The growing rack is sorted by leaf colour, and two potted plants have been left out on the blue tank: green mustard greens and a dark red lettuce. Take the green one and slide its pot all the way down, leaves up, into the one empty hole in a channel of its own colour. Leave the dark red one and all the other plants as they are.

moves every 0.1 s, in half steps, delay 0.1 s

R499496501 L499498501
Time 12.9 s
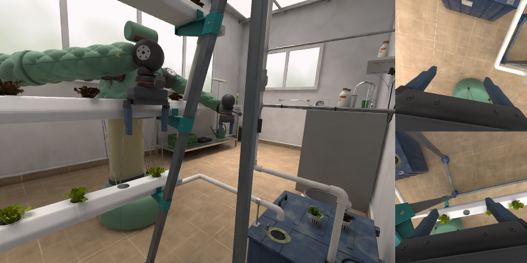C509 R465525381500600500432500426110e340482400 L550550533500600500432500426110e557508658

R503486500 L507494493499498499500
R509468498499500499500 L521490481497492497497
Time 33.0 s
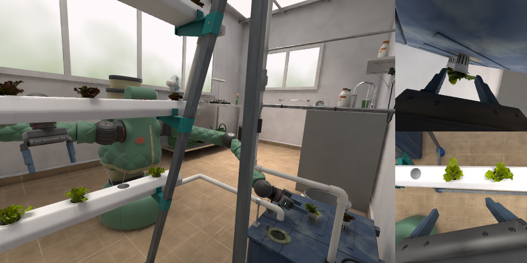C509 R381561395530594484454500411110e251541447 L640625450592535485516502599066e567567578

L503516503502500493500
hold
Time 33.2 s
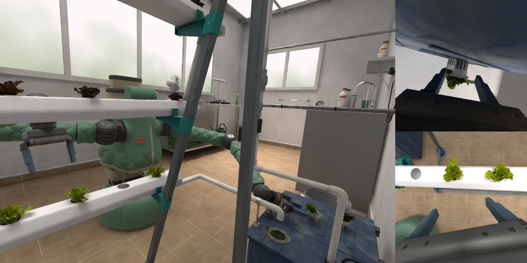C509 R382561395530594484454500411110e251541447 L640628451594532485516500599066e566569577

L500498500
hold
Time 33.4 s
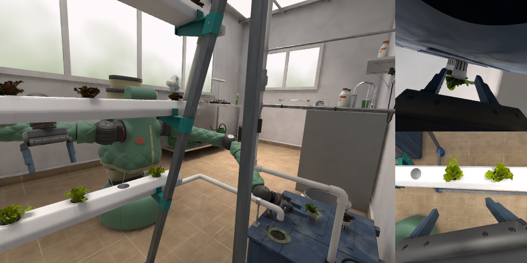C509 R382561395530594484454500411110e251541447 L640629451594531485516500599066e566570576

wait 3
L499496501
L499496499
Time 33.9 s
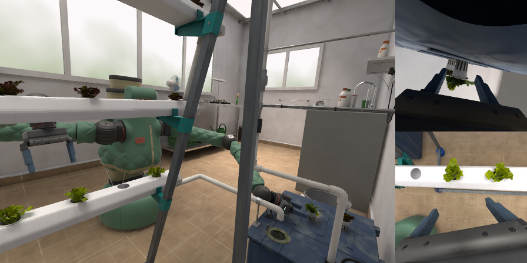C509 R381561395530594484454500411110e251541447 L640629450594531485516500599066e566570576

hold
hold
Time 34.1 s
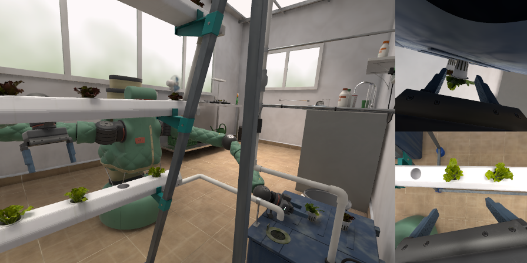C509 R382561395530594484454500411110e251541447 L640629450594531485516500599066e565570576

hold
L514500498
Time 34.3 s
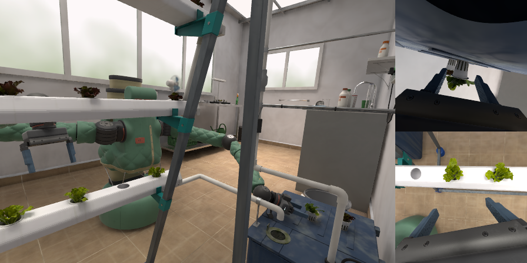C509 R382561395530594484454500411110e251541447 L640629450594531485516500599066e565570576

L533504494499500499497
L543508493
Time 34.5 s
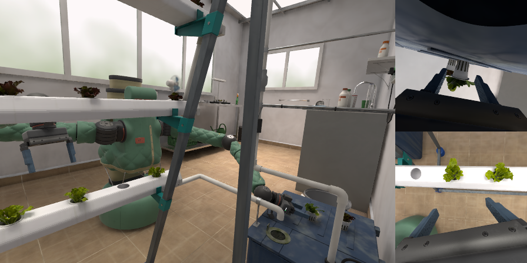C509 R381561395530594484454500411110e251541447 L642629449594531485516500599066e565570575

L544510495
L538508495500500500497
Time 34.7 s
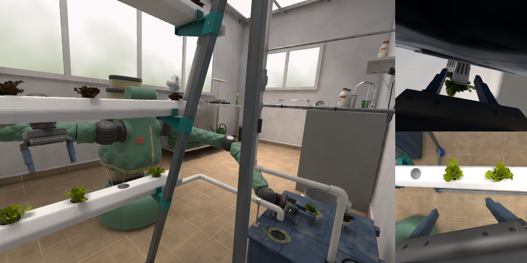C509 R382561395530594484454500411110e251541447 L648631449594531485516500599063e564572572

L531506496
L518502499500500500497
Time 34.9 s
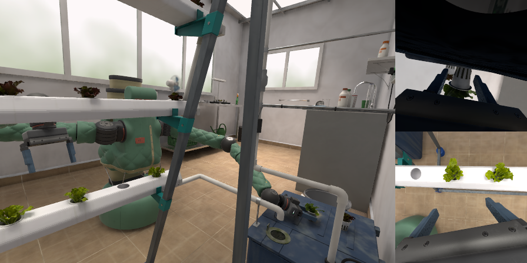C509 R382561395530594484454500411110e251541447 L651632448594531485516500599060e563573571

hold
L500496500500500500497
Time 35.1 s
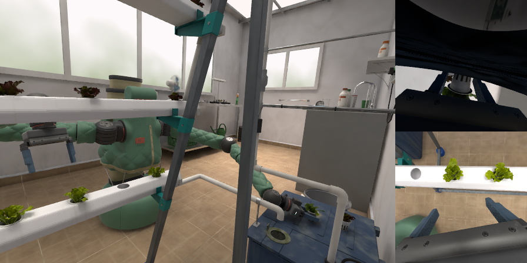C509 R382561395530594484454500411110e251541447 L653632448594531485515500599057e562574570

hold
L499496501500500500497
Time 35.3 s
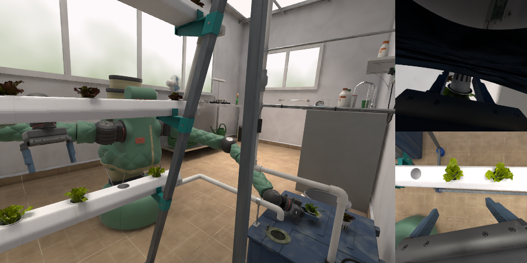C509 R381561395530594484454500411110e251541447 L653632448594531485515500599054e562574569

hold
L499498501499500499497
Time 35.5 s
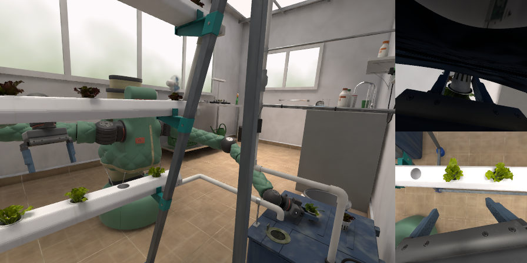C509 R382561395530594484454500411110e251541447 L653632448594531485515500599051e562574570

hold
L500498500500500500497
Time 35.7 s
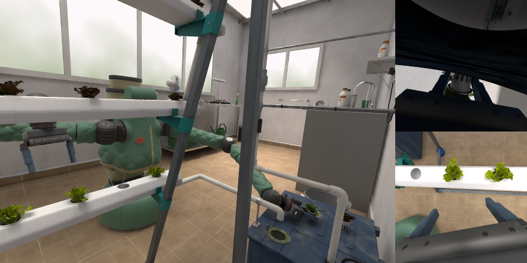C509 R381561395530594484454500411110e251541447 L652632448594530485515500599048e562574569

hold
L499496501500502500497
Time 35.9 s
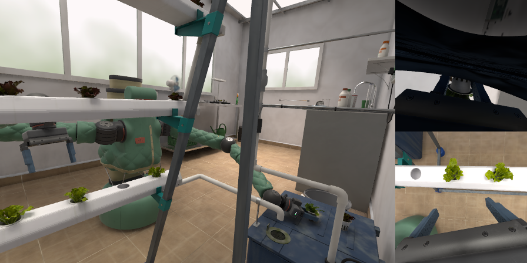C509 R382561395530594484454500411110e251541447 L653632448594530485515500599045e562574569

hold
L500496503500500500497
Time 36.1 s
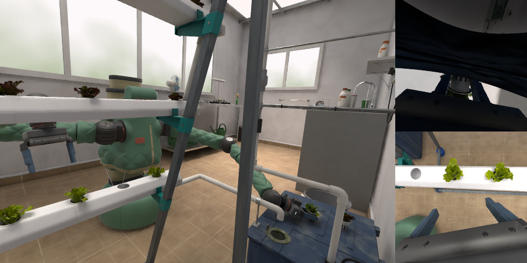C509 R382561395530594484454500411110e251541447 L652632448594530485516500599042e562574570

hold
L501496501500500500497
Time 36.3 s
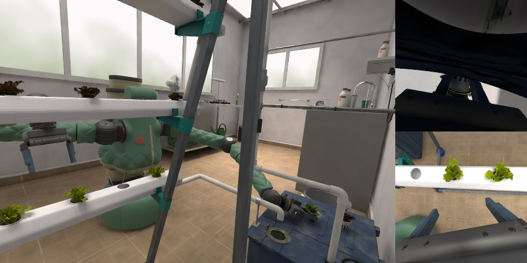C509 R382561395530594484454500411110e251541447 L652632448594531485516500599040e563574570

hold
L499494501
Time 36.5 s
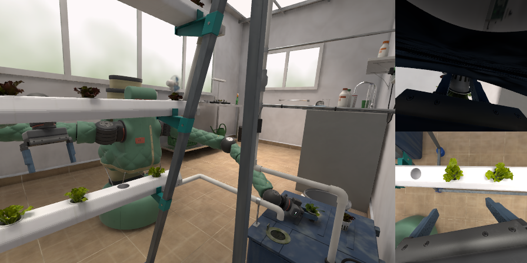C509 R382561395530594484454500411110e251541447 L653632448594531485516500599039e563574570

L499478501500500500496
L499456501499500501509e501480501
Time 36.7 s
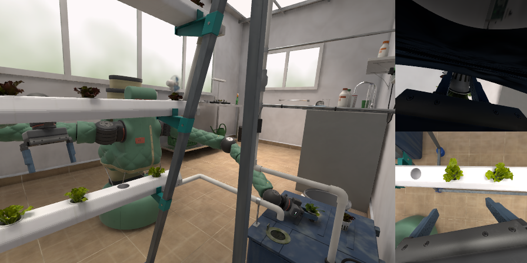C509 R382561395530594484454500411110e251541447 L652632448594531485516500599039e563574570

L498434504e507470502
L493420507e509466510
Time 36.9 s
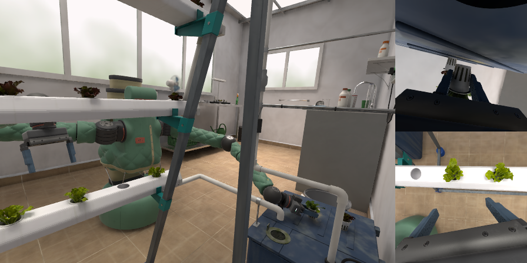C509 R382561395530594484454500411110e251541447 L652626448594531485516500599039e563571571

L478420512500502500500e513462529
L455422516500506500500e518460540
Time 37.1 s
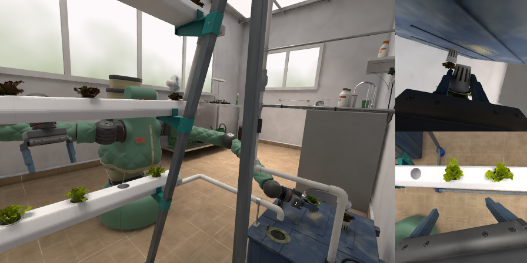C509 R382561395530594484454500411110e251541447 L651618449594531485516500599039e565567573

L432442527500510500500e521470556
L412460531500512500500e520474566
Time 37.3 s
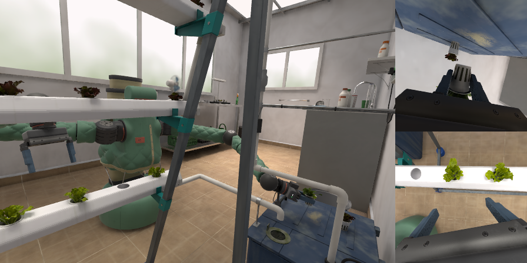C509 R382561395530594484454500411110e251540447 L645610450593531482519500598039e567561578

L402470535500514500500
L398472534500514500500
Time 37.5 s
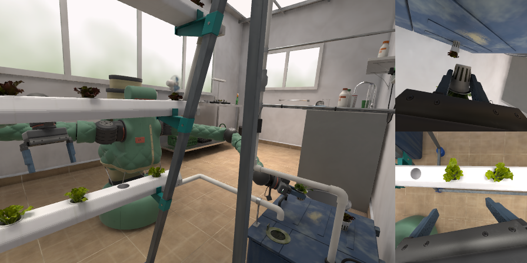C509 R381561395530594484454500411110e251540447 L636606454592531477524500597039e569558586

L396478535500514500500
L398474534500514500500e510484553
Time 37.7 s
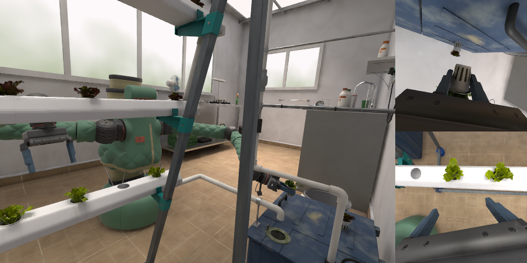C509 R381561395530594484454500411110e251539448 L622603458591531471530500595039e572555597

L399474535500514500500e508486547
L398474534500514500500e505488541
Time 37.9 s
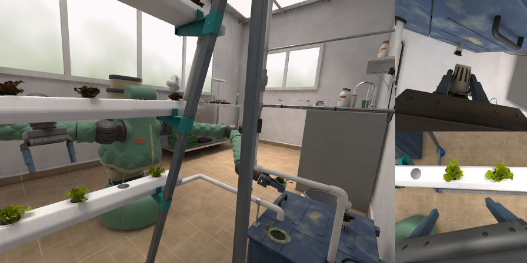C509 R381561395530594484454500411110e251541447 L611601462589531467535500594039e573553603

L397472529500514500500e504488534
Re504496496 L394472526500516500500e503488530
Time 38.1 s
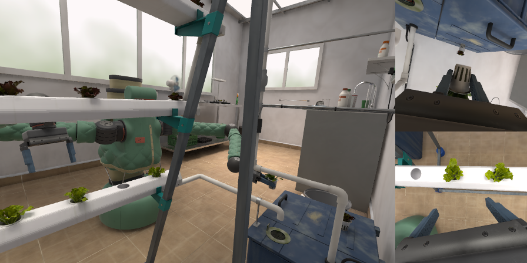C509 R382561395530594484454500411110e251540447 L600598465587530462540500592039e573551607

L393474522500516500500e502490523
L393474516500516500500e501492513
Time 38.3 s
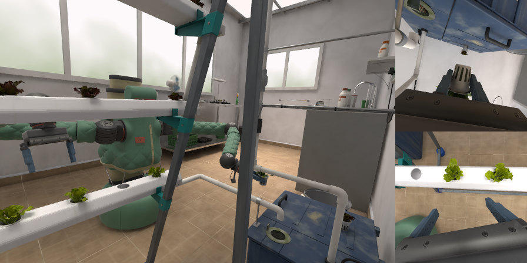C509 R381561395530594484454500411110e251540448 L589595468585530457545500589039e574550611

Re508506490 L393468508500514500500e501488499
L389468503500516500500e499488490
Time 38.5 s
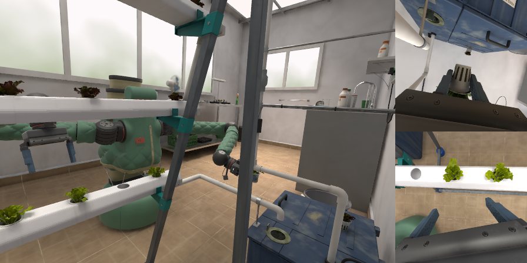C509 R381561395530594484454500411110e251540447 L578591469582530452550500586039e574548611

L391470496500516500500e498486480
L390466492499516501500
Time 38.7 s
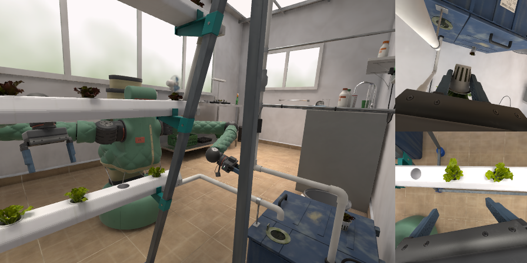C509 R382561395530594484454500411110e251540447 L569589469580530449554500584039e573547611

L392466485500516500500
L392464479500516500500
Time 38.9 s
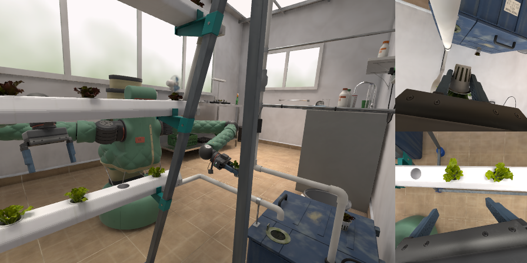C509 R382561395530594484454500411110e251540447 L558586468577530444559500581039e573545609

L395464474500516500500
L395466468500516500500e490484439
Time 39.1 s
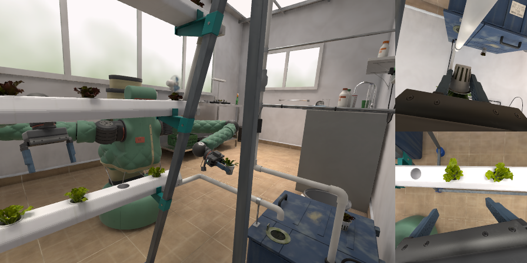C509 R382561395530594484454500411110e251540447 L546582465574530440563500577039e573544604

L400464464499514499500e486476431
L401464460497514500500
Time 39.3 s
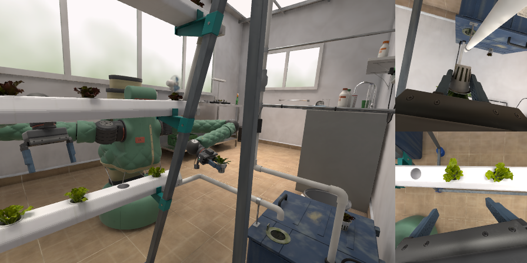C509 R382561395530594484454500411110e251540447 L535579461570530436568500574039e572542598

L400462456499516501500
L402464454500516500500
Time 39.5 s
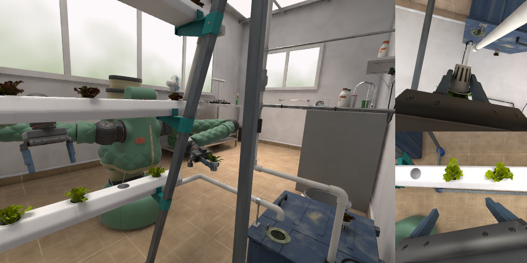C509 R381561395530594484454500411110e251541447 L522575456566530431572500569039e569539587

L400462453500516500500
L402464454500514500500
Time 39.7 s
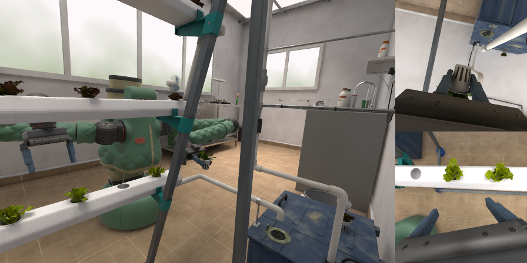C509 R381561395530594484454500411110e251541447 L514572452563530428575500566039e567538583

L402464454500514500500e467476419
L400464453499516499500
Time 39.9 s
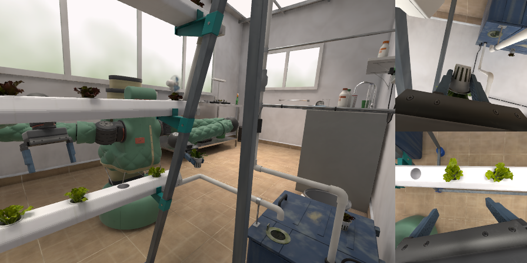C509 R381561395530594484454500411110e251541447 L501568445558530424579500561039e562534570

L402464454499516499500
L400464456499516501500
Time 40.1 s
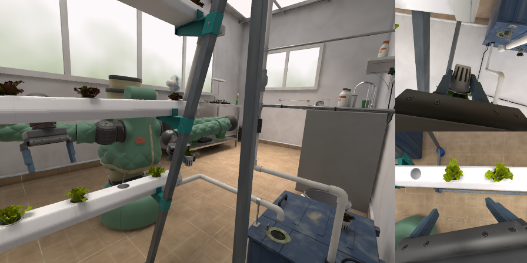C509 R381561395530594484454500411110e251541447 L493565442555530422582500557039e561532566

L400464456499516501500
L399468454500514500500
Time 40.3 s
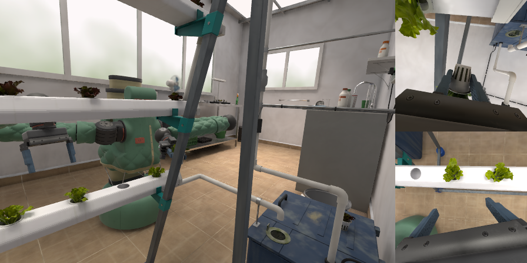C509 R381561395530594484454500411110e251541447 L483562437550530419585501553039e556531558

L397478456500514500500
L397490461500514500500
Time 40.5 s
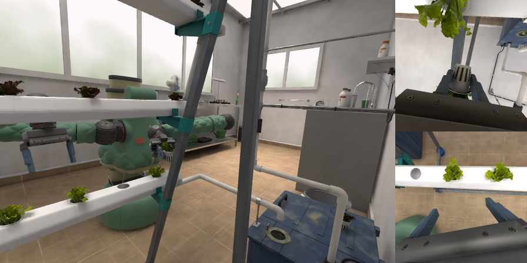C509 R381561395530594484454500411110e251541447 L472558432546530417587500548039e551529550

L398500463499512499500
L397508464499510499500
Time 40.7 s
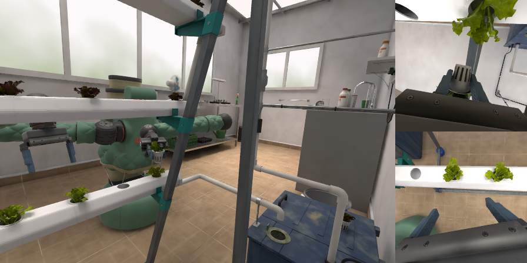C509 R381561395530594484454500411110e251541447 L461558427542530414590500544039e546528542

L397518464499508501500
L405526462499508501500e435516426
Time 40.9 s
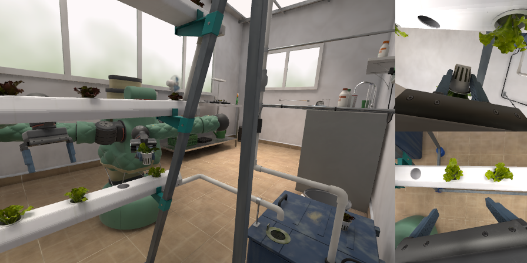C509 R381561395530594484454500411110e251541447 L450560423540530413591500541039e539528534

L426532454500508500500
L456532451
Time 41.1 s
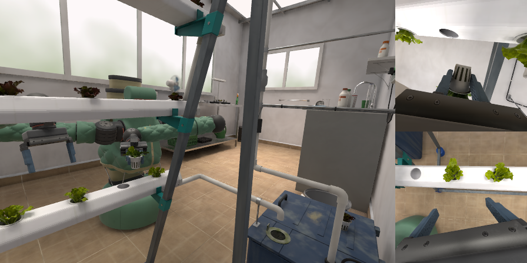C509 R381561395530594484454500411110e251541447 L440563419537529412592500539039e532530526

L479530459
L493520469
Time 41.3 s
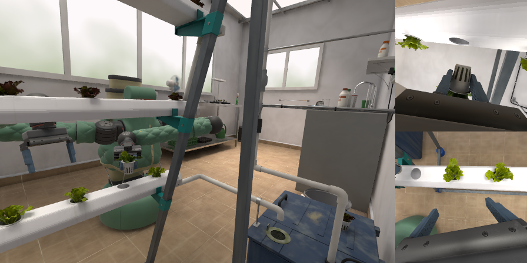C509 R382561395530594484454500411110e251540447 L437567413536530412593500538039e528532521

L499510484
L502502496
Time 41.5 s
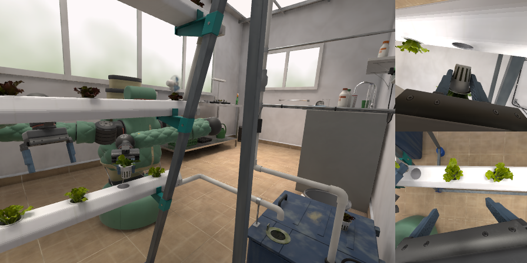C509 R381561395530594484454500411110e251541447 L436569410536530412593500538039e526533519

hold
hold
hold
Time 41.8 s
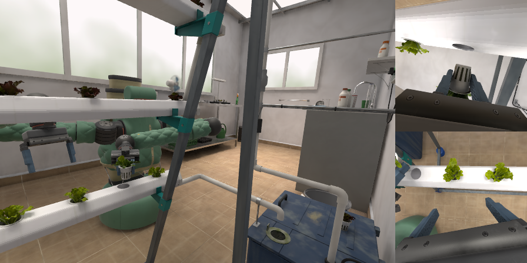C509 R381561395530594484454500411110e251540447 L436570410536530411593500537039e526534519

L500496500
L499498501
L494508503
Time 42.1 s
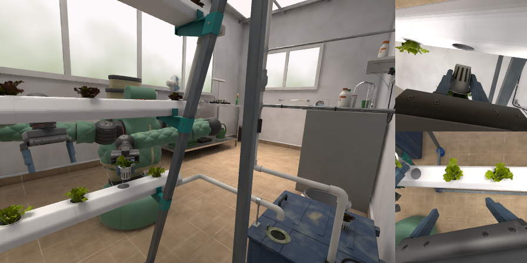C509 R381561395530594484454500411110e251541447 L436570410536530411593500538039e525534519

L489520502
L487528501
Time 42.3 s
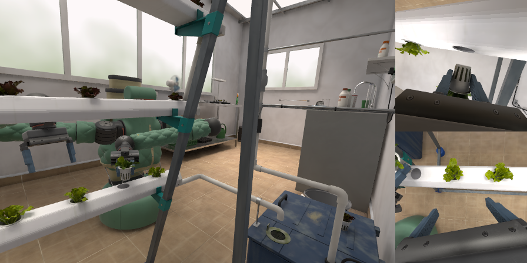C509 R381561395530594484454500411110e251541447 L435571410536530411593500538039e525534518

L489530502
L494528503
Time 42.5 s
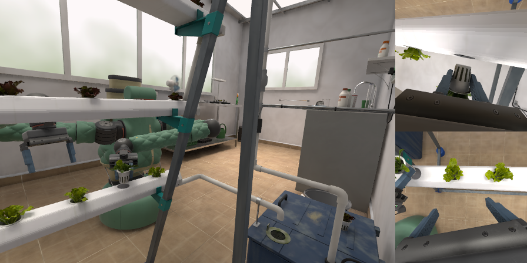C509 R381561395530594484454500411110e251541447 L434576410536530412593500538039e524537517

L499526501
L501524501
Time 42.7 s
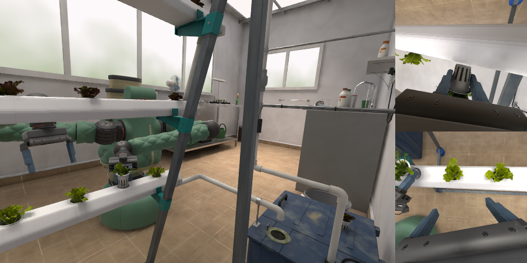C509 R382561395530594484454500411110e251541447 L433578410536530411593500538039e524538516

L500518503
L500510503
